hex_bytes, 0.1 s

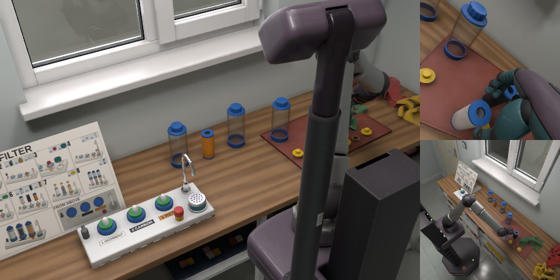R 411 929 1292, -1 100 0, -48 0 88, 58, tips 15 10 124, 24 83 126, 6 84 125, -10 40 66, -21 39 60. Base. Camera 1868, -2 61 79, 100 4 0

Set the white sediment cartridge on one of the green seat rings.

800803858800800800636800800800800800800800800800800800800800800800800800800
